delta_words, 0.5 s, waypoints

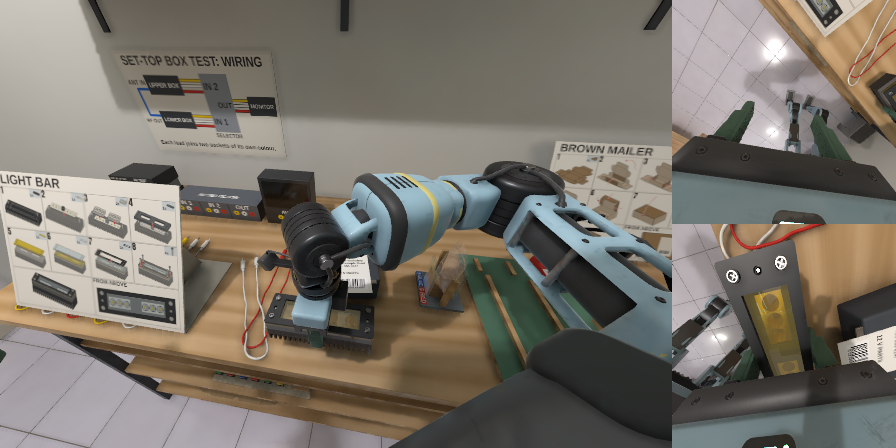R -28 396 202, 0 100 0, 15 0 99, 56. L -345 211 58, 1 100 0, 93 -1 36, 80. Base. Head -21 39. Camera 471, 0 63 77, 100 0 0

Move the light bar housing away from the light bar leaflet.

R right 26 up 68 away 51 tipaway 0 close 40 L near 1
